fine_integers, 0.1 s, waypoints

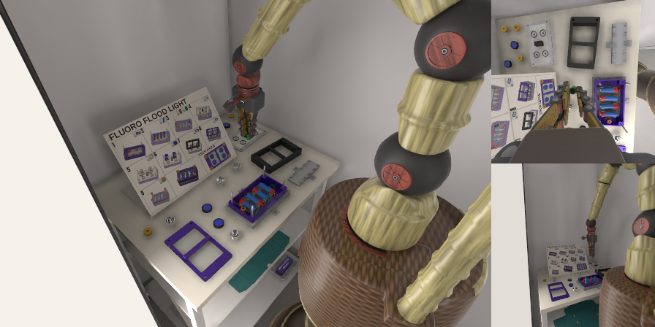R 470 -257 200, 6 -21 -98, -94 33 -13, 14. Base. Camera 166 514 775, 29 -70 -66, -93 -38 0
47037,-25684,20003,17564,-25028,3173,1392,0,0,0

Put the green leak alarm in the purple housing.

40050,-22619,15268,17533,-25019,3087,947,16,-61,-1
